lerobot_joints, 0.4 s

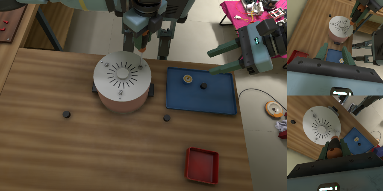R joints 124 19 -81 117 -75 96 -131, 345 -28 283, 0 0 -100, -78 63 0, 33. L joints 122 64 -86 117 127 -63 139, 425 165 323, 1 -71 -71, -100 -1 -1, 46. Torso joints 446. Base. Camera 718 -31 730, -40 4 -92, -7 100 7
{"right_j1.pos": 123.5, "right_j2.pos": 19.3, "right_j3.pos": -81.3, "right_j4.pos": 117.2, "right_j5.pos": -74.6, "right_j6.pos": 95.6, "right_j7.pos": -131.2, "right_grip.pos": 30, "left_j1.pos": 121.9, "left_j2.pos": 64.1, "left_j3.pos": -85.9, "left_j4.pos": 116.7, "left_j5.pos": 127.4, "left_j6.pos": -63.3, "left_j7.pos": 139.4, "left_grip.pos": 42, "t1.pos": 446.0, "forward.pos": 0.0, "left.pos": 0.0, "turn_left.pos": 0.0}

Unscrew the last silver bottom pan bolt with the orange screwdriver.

{"right_j1.pos": 125.0, "right_j2.pos": 19.5, "right_j3.pos": -81.8, "right_j4.pos": 116.8, "right_j5.pos": -73.1, "right_j6.pos": 95.1, "right_j7.pos": -128.3, "right_grip.pos": 0, "left_j1.pos": 121.8, "left_j2.pos": 64.1, "left_j3.pos": -86.0, "left_j4.pos": 116.8, "left_j5.pos": 127.4, "left_j6.pos": -63.2, "left_j7.pos": 139.4, "left_grip.pos": 42, "t1.pos": 446.5, "forward.pos": 0.0, "left.pos": -0.2, "turn_left.pos": 0.0}
